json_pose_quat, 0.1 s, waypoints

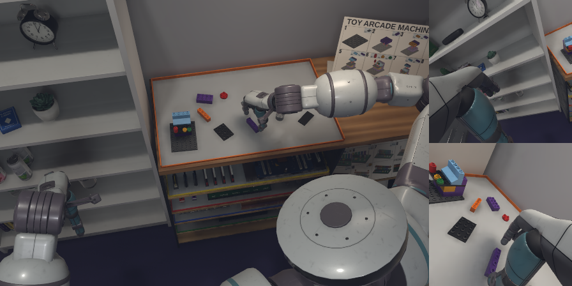R 711 -191 54, 3 -1 -100, 100 9 3, 44, tips 21 14 153, 21 102 155, 8 54 93. L 562 473 274, 0 0 -100, -100 0 0, 119, tips 21 14 152, 30 -130 154, 6 -130 154. Camera 28 340 1183, 49 -26 -83, -47 -88 0
{"right": {"position": [0.711, -0.191, 0.054], "rotation": [0.012, 0.673, 0.739, 0.007], "gripper": 0.044, "thumb": [0.021, 0.014, 0.153], "index": [0.021, 0.102, 0.155], "middle": [0.008, 0.054, 0.093]}, "left": {"position": [0.562, 0.473, 0.274], "rotation": [0.000, 0.707, -0.707, 0.000], "gripper": 0.119, "thumb": [0.021, 0.014, 0.152], "index": [0.030, -0.130, 0.154], "middle": [0.006, -0.130, 0.154]}}

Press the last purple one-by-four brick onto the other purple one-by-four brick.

{"right": {"position": [0.710, -0.190, 0.034], "rotation": [0.015, 0.676, 0.737, 0.008]}, "left": {"position": [0.561, 0.473, 0.274]}}
